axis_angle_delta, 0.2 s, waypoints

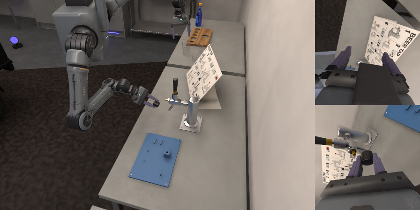R 373 -185 130, 85 -8 -52, -49 -48 -73, 33. L 544 265 352, 12 -11 -99, 99 4 11, 94. Base. Camera 415 -1165 942, -2 76 -64, 100 2 -1

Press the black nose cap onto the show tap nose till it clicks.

right position: 0.7 1.9 0.8; rotation: -0.86 -0.21 0.47 20.5; gripper: 0.0
left position: 0.0 0.0 0.0
base: 0.0 0.0 0.0
